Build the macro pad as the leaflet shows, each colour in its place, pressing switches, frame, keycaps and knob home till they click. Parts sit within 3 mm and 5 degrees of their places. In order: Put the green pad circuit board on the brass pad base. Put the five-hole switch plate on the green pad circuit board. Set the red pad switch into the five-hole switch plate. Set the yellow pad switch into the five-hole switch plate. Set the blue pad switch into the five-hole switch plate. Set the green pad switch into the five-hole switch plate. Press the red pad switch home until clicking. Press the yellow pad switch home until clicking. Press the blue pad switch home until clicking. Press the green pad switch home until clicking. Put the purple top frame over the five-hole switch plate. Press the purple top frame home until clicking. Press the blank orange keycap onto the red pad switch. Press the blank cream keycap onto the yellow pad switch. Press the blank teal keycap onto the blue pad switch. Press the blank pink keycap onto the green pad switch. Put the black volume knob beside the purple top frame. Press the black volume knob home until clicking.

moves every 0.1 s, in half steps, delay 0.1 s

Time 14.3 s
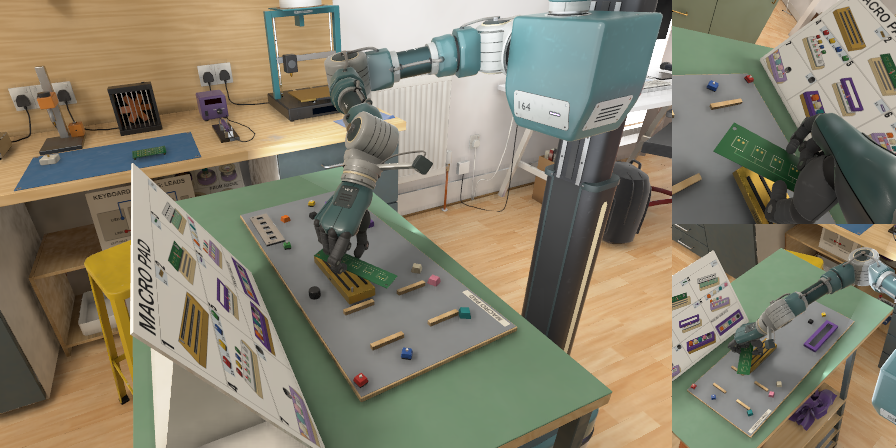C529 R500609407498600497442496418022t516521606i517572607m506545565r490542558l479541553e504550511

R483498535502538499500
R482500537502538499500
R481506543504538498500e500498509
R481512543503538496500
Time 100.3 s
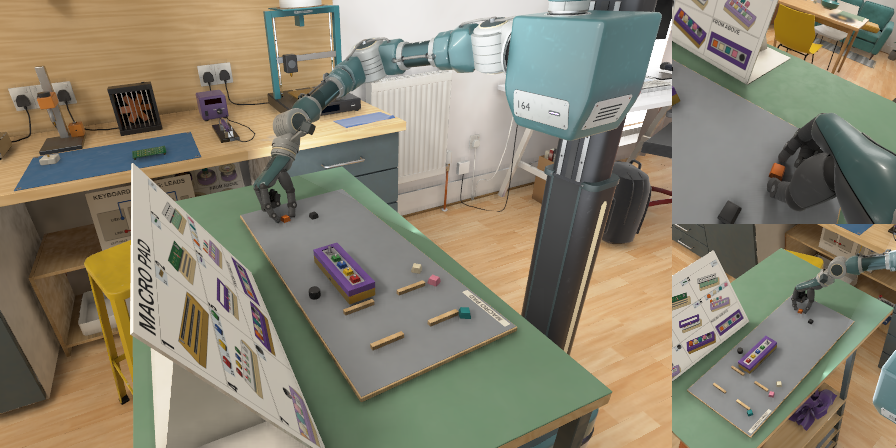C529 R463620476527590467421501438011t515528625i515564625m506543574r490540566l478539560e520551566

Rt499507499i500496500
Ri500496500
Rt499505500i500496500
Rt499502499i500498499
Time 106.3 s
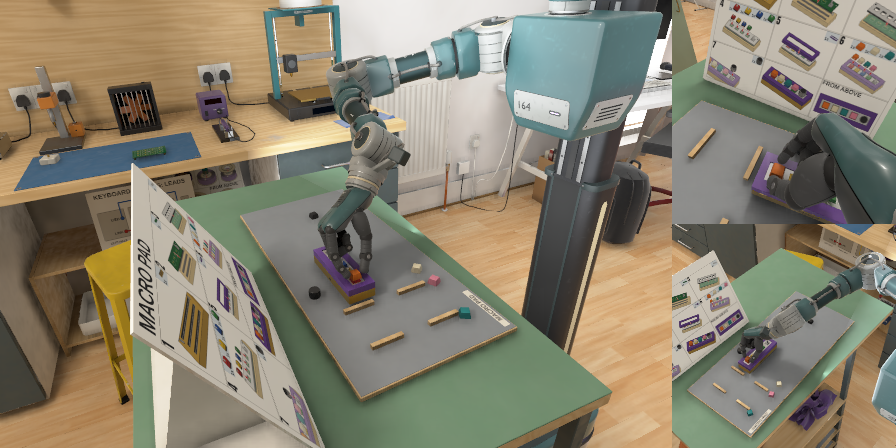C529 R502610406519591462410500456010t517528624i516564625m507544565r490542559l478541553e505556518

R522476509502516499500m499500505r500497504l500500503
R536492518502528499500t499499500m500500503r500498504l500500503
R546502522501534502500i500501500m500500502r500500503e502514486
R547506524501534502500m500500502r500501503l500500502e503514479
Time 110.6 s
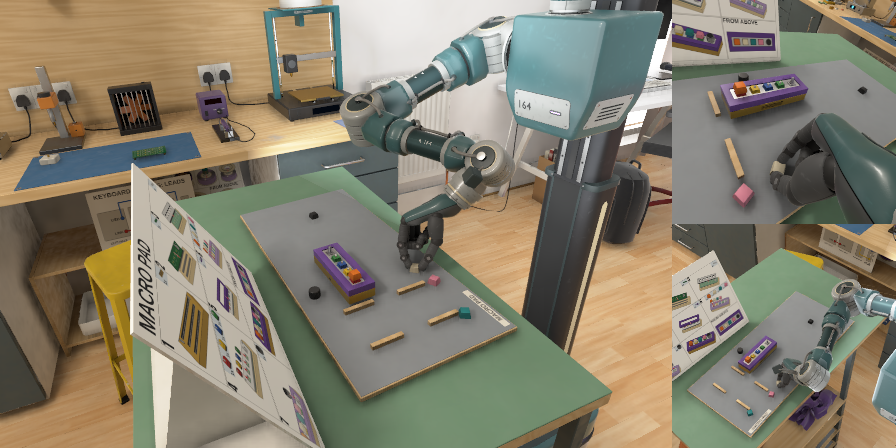C529 R532620422486592464407500536001t515536624i515561625m507544570r490540562l479539556e513570494

hold
R502496499m500500497r500500497l500500498
R502478499
R502456499501498502500m500500497r500501498l500501498e491476495
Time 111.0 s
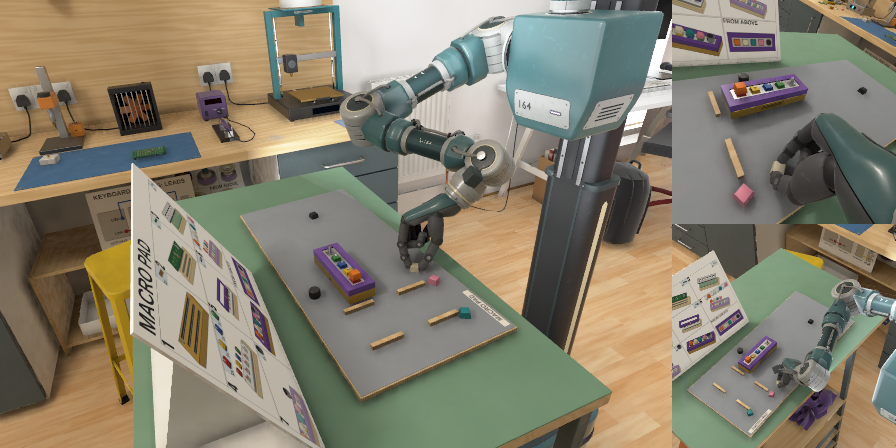C529 R532619422487592464407500536002t515536624i515561625m507544566r490540558l479540553e512570494

R492438497501492502500e482458504
R481432493500482500500m500501498r499501499l500501499e478448519
R468452493500472500500
R459478493500466500500m500501499r500501499l500501499
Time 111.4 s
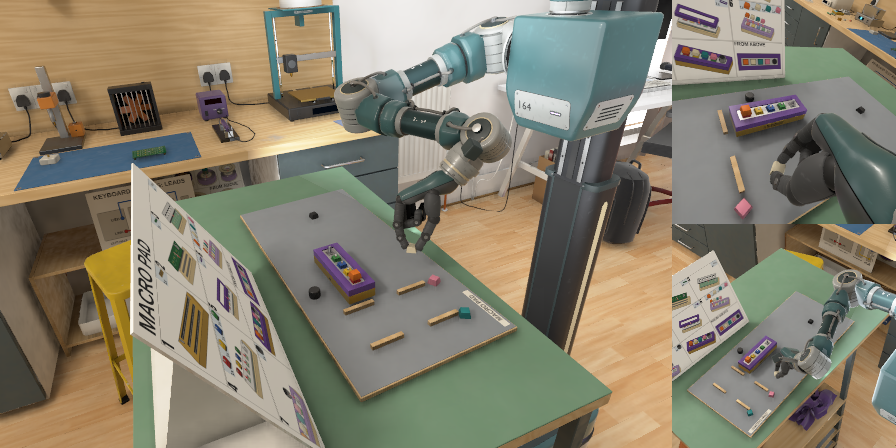C529 R528607420491592463403500525002t515536624i515561625m507545564r490541557l478541552e508560497

R456494492500462500500
R455496490500462500500
R455496490501462502500r499501499e487468564
R455496490501462502500
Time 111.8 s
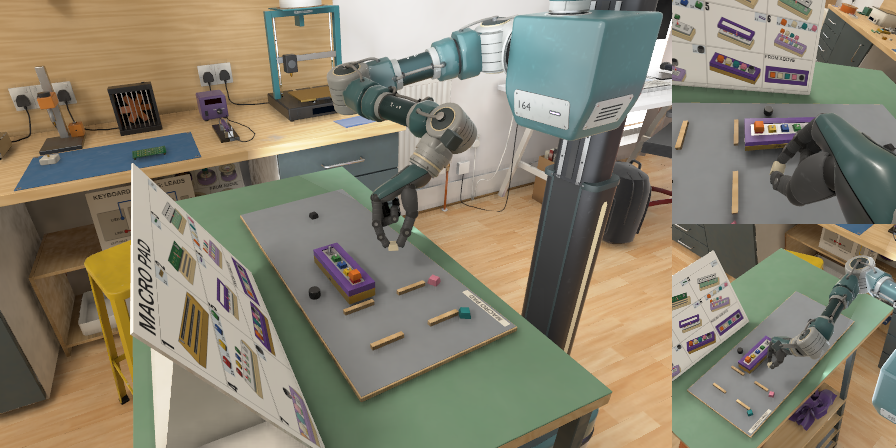C529 R518606419501593462400500497002t515536624i515561625m507545563r490542556l478542551e505554510

R457496490500460500500
R455496489500460500500
R447502488500462500500
R440508487500464500500e500486538
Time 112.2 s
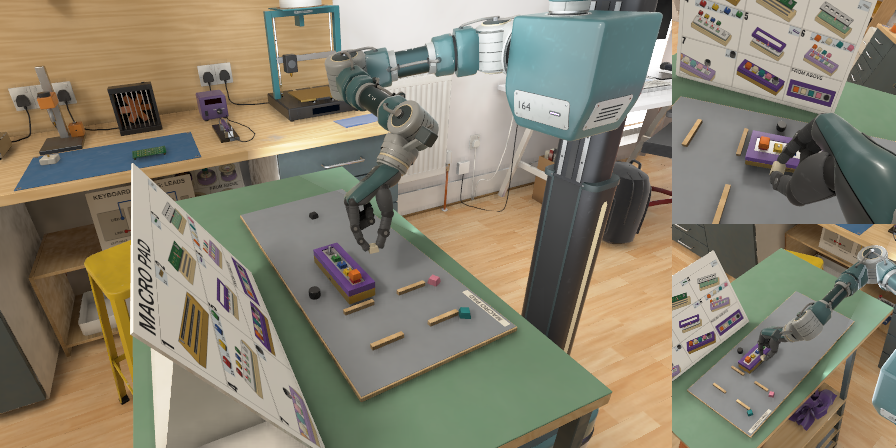C529 R508606416512593464405500469002t515536624i515561625m507545563r490542556l478542551e504550521

R443510488498472501500e501486524
R453510490498480501500
R474508492
hold
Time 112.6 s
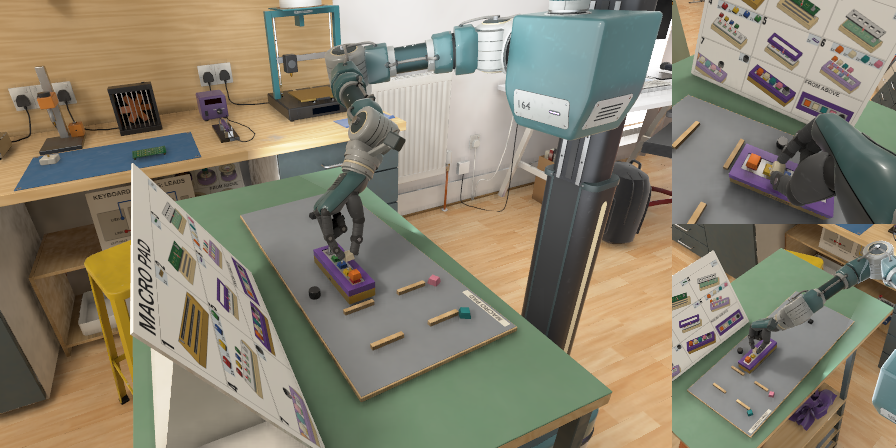C529 R498608414517592466411500455002t515536624i515561625m507545563r489542556l478542551e504548524

hold
hold
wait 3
R504500500
hold
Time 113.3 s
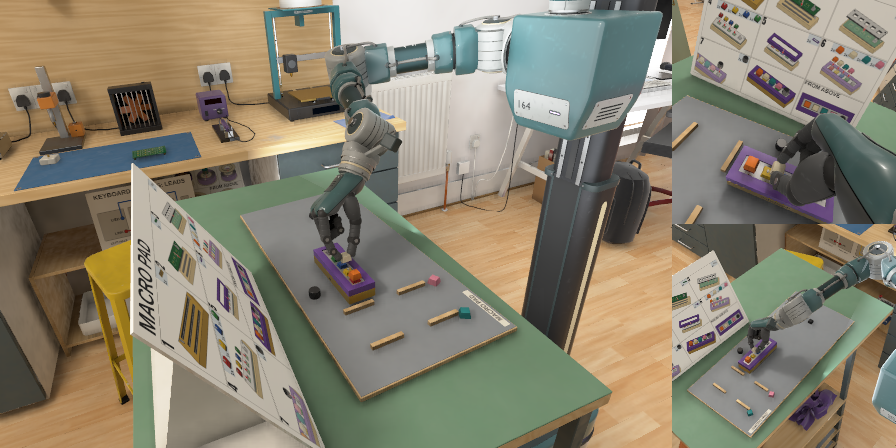C529 R498608414517592466411500455002t515536624i515561625m507545563r489542556l478542551e504548524

hold
R502500499
hold
R505502493
R509504482500502500500
R510506480
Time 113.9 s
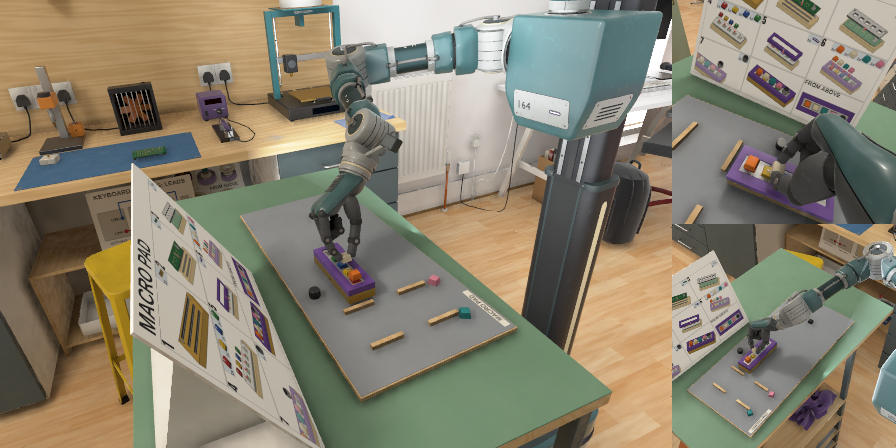C529 R499608414517592466411500455002t515536624i515561625m507545563r489542556l478542551e504549522

R507508488500502500500
R504508498
R503506501t500509498i502490497r500501500
R503506501
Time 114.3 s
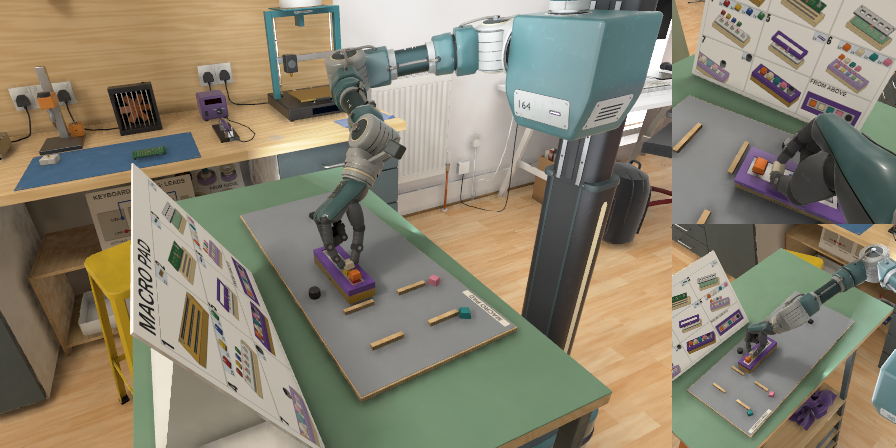C529 R500610412517592465410500457002t515536624i515561625m507545563r490542556l478542551e504550521

R502506499
R502508499
R504510498
R504514498
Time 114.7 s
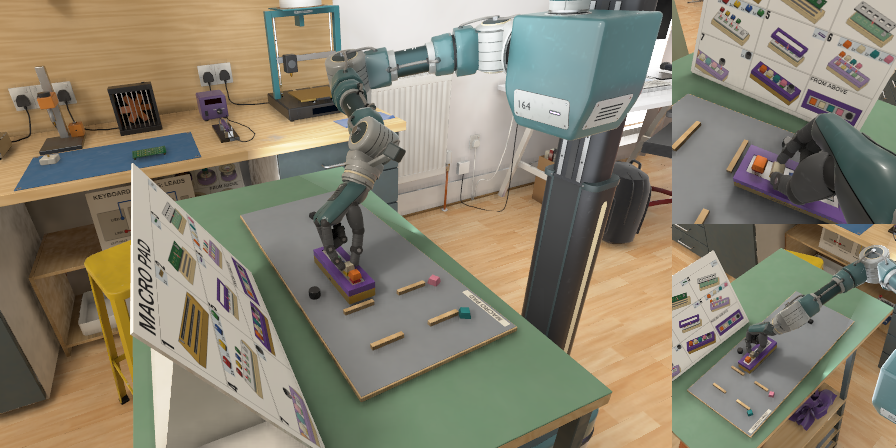C529 R500611412517592465410500457002t515535624i516560625m507545563r490543556l478542551e504551521

R504520498
R502522499
R502520499
hold
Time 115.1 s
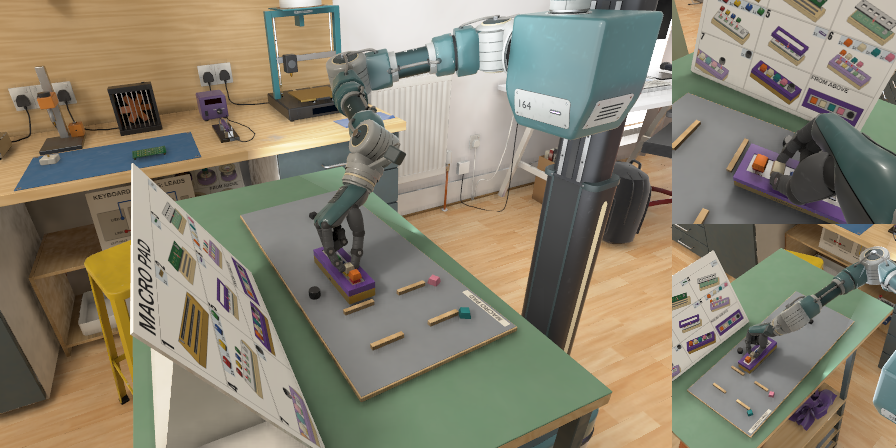C529 R500612412517592464410499456003t515535625i516560625m507545563r490543556l478542551e505552521

hold
R504508500t500505499i500496499
R504498500t500501500i500501500
R504496500t500499500e498490501
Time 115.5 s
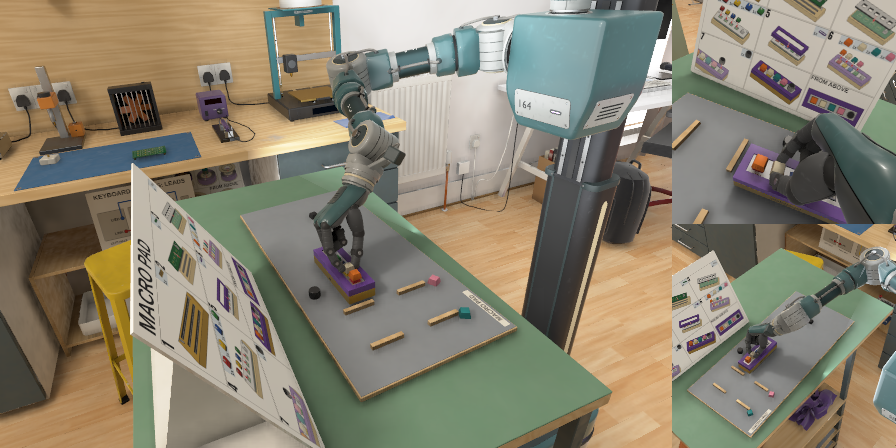C529 R500612412517592465410500457004t515534625i516560625m507545563r490543556l478542551e505552521

R504496500t500499500i500502500
R504496500t500498500i500502500
R504492500t500501500i500499500
R505476497500498500500t500494500i500505500m500500501r500500501l500500501
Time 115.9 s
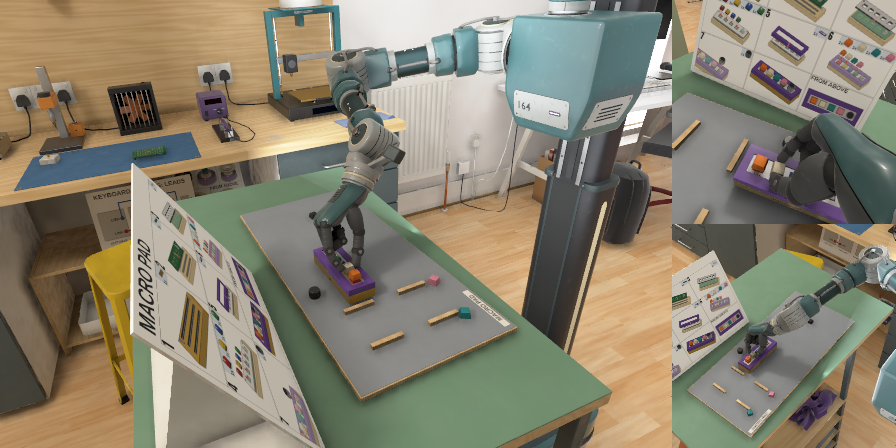C529 R500612412517592465410500457007t515532625i516563625m507545563r490543556l478542551e504551521

R511464495500494500500t500492499i499507500m500499505r500498503l501498503
R526472485500482500500m499500506r500497504l501498505
R543492475500470500500i499502501m499500506r500497504l500499504
R551504468500464500500t500499500m500500505r500499505l500500502e498494483
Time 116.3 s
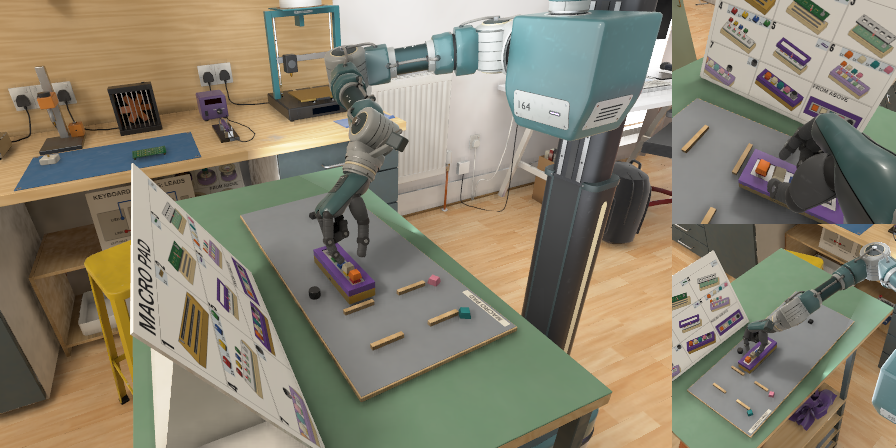C529 R503606410520592467414500449017t515525624i515569625m506545568r490540560l479540555e504548520

R552506470499462498500i500499500m500500502r500500504l500500502e498492483
R552506470497462499500m500500502r500501503e499490479
R552508470497464499500m500500502r500500502l500500502
R552508470499464498500r500500502
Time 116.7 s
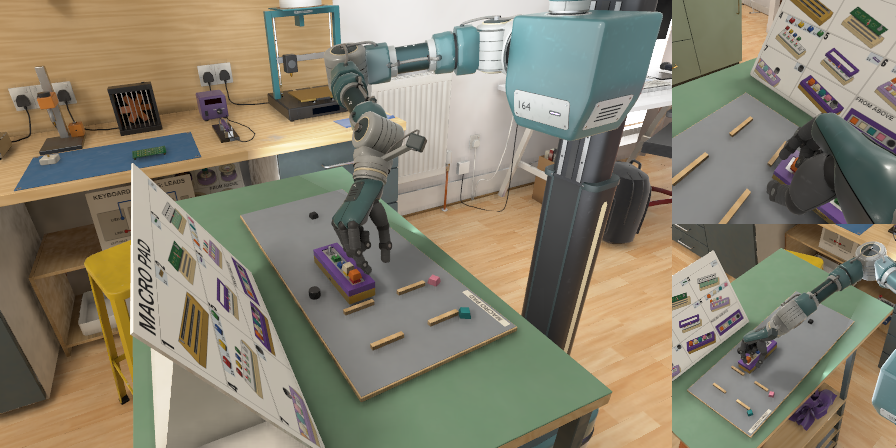C529 R514608404529592472431500427017t515525624i515569625m506544572r490540564l478540557e504546515

R554508469499464498500l501500501
R551506468499462498500m500499501
R554508469499462498500l501500501
R554508469499464498500l500499501
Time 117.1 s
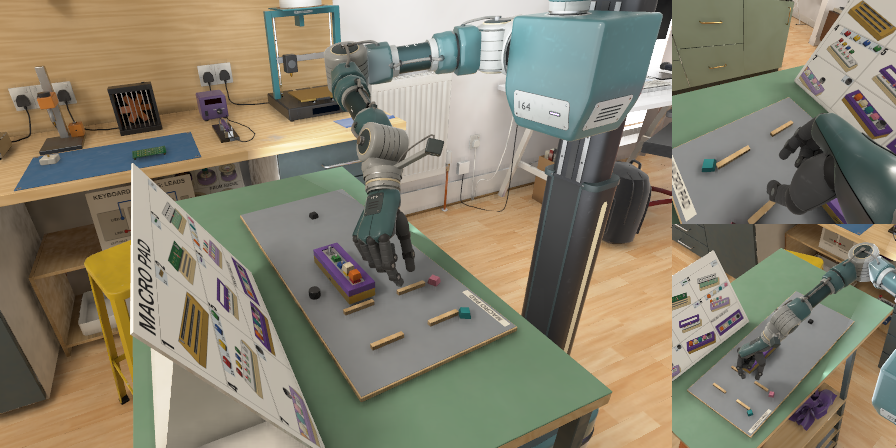C529 R525609398537591481453500411016t515525624i515569625m507544574r490540566l479540559e504545507

R554510469500464500500
R553516468500464500500
R556522469501464497500
R548522475501472497500
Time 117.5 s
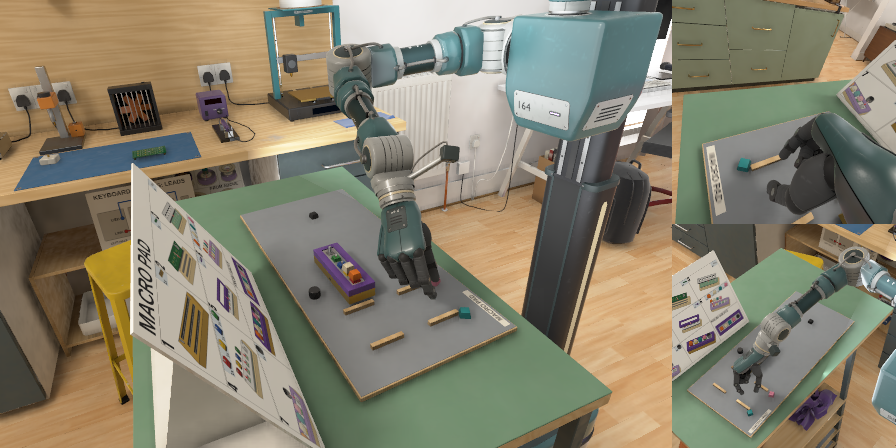C529 R536612391541591491478500402016t515525624i515569625m507543574r490540566l478539560e506549497

R533518482500480500500
R518510491
hold
R502500499
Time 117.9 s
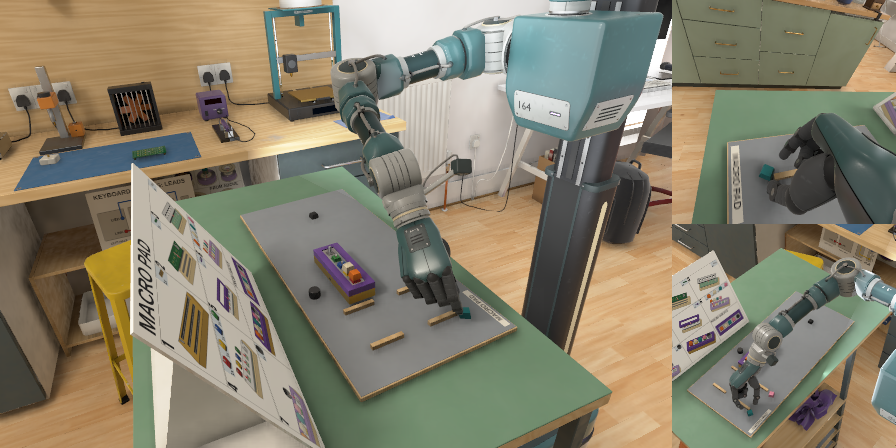C529 R542615388543590497490501400016t515525624i515569625m507543574r490540566l478539560e508552493

hold
R502502499
R510510497
R515520495500502500500
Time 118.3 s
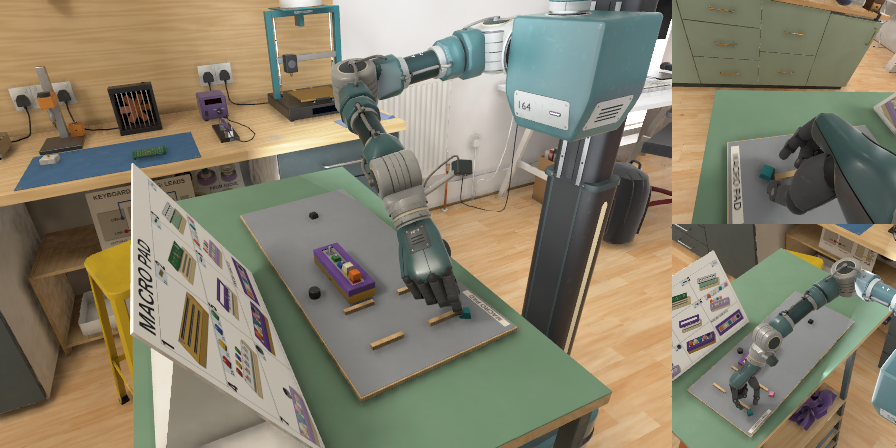C529 R542616388543590496490501400016t515525624i515569625m507543574r490540566l478539560e508553493

R517524494
R514520498500502500500e504504489
R511512499
hold
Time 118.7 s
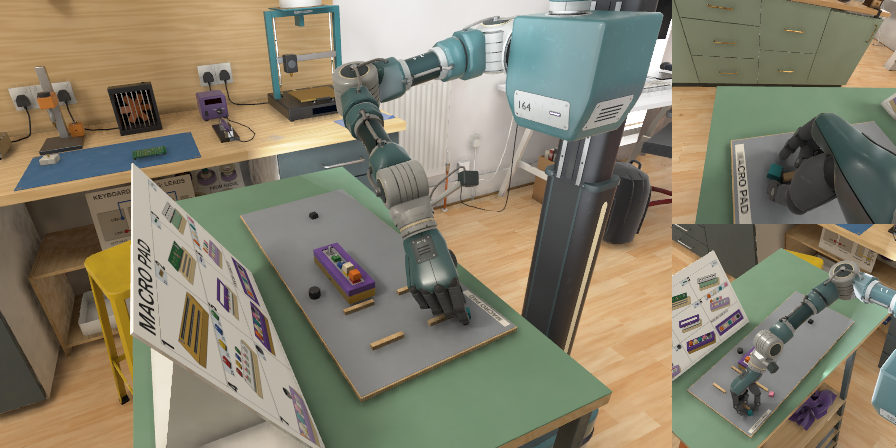C529 R545620388543590496489501401016t515525624i515569625m507543574r490540566l478539560e508553491

hold
Rt500502500i500498500
Rt500504500i500496500
Rt500504500i500496500
Rt500504500i500496500
Rt500504500i500496500
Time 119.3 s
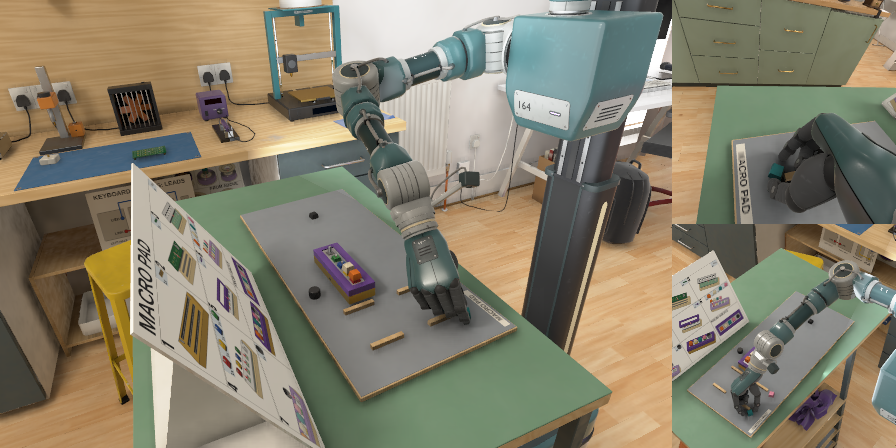C529 R545620388543590496489501401011t515528624i516565625m507543574r490540566l478539560e508553491

Rt500504500i500495500
Rt499504500i500495500
Rt499504500i500495500
Rt500505500i501495500
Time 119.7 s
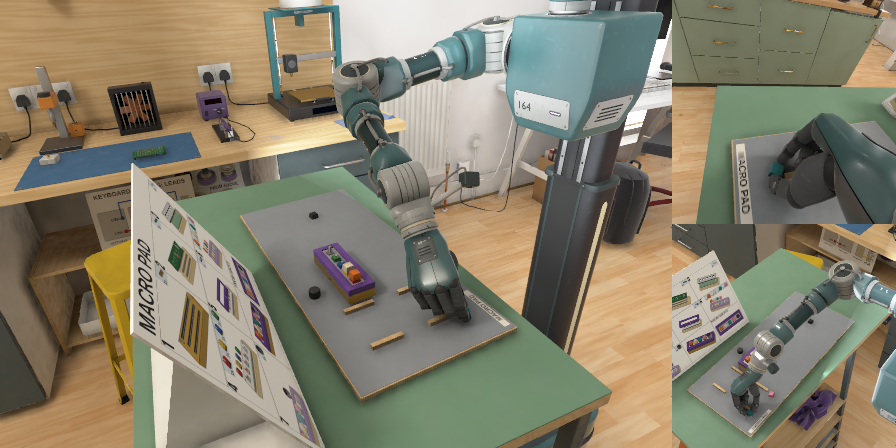C529 R545620388543590496489501401005t515531625i516560626m507543574r490540566l478539560e508553491

Rt500504499i501496499
Rt500508497i501492497m500500498r500501498l501501498
Rt500510496i501491496m500500497r500500497
Rt500506498i500495498m500500497r500500497l501500497
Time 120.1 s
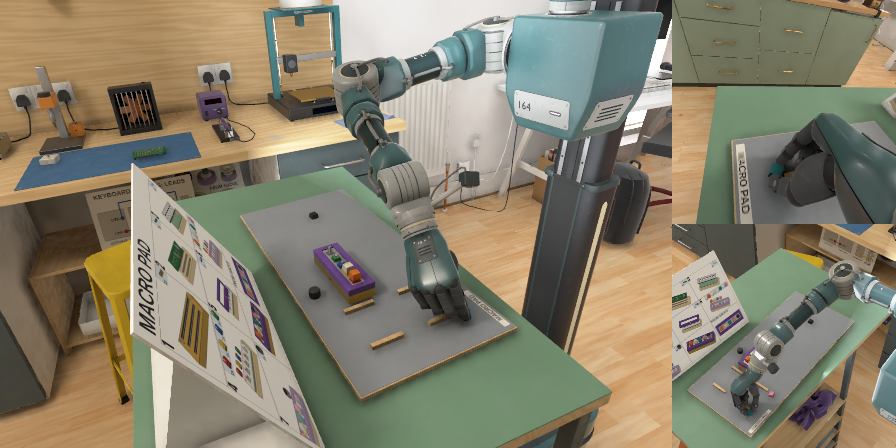C529 R545620388543590496489501401003t515532624i516558625m507543573r490540565l479539559e508553491

Rt501504499i501497499m500500497r500500497l500500498
Rm500500497r500500497l500500498
Ri501496499m500500497l500501498
Rt500504499m500500497r500501498
R502496499
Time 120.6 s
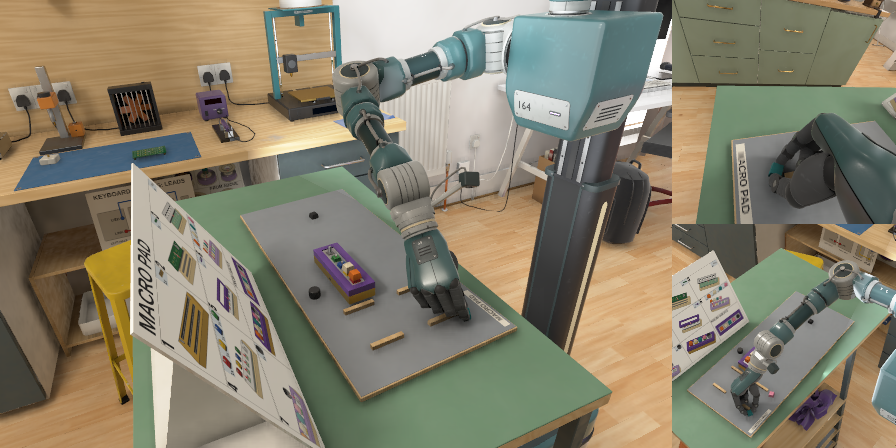C529 R545620388543590496489501401004t516532624i516559625m507544568r490540561l479540555e508554491

R502478499
R501456502500502500500
R489438510500510500500
R473434522500518500500
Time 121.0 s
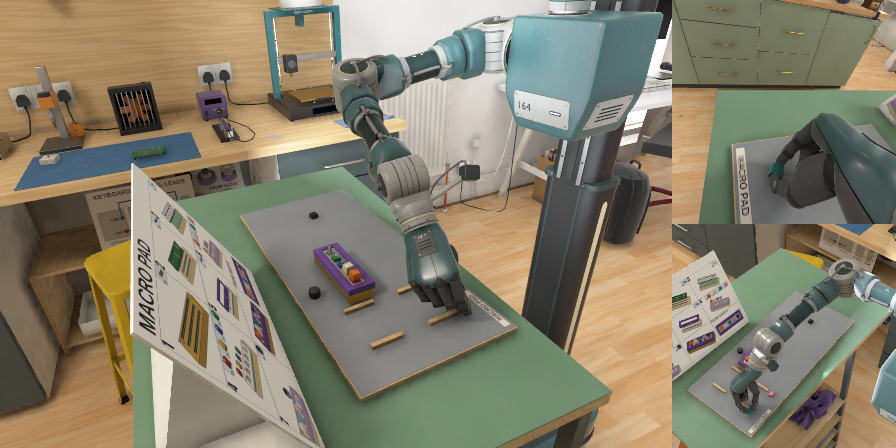C529 R545614388543590495487501401004t515532624i516559625m507544567r490541560l479540555e507549493

R454454533500528500500e485452547
R442480541500534500500
R438494546500538500500
R438498546500538500500
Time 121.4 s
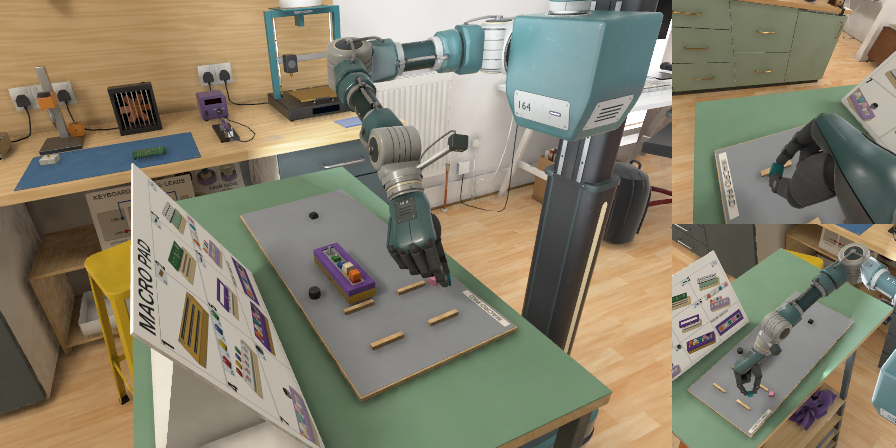C529 R534606395541590486467501406004t515532624i516559625m507544567r490541560l479540555e504541505

R439496543500538500500
R440496542500538500500
R440496542501540502500
R439498545501540502500e501506553
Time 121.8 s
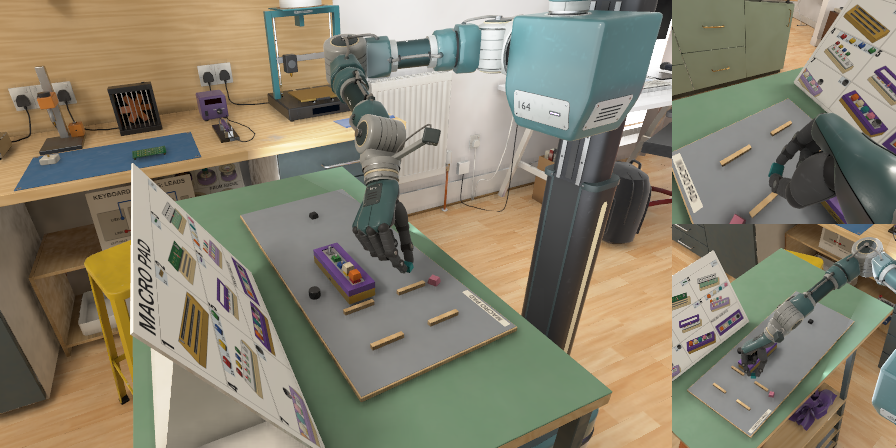C529 R520605404535590475442500419004t515533624i516559625m507544567r490541560l479540555e503543517

R439498545500538500500t501505499i500495498r500501499l500500499e503506547
R439498543500538500500t501504499e504508545
R437504544500538500500i500496499e505510538
R439508543501536502500
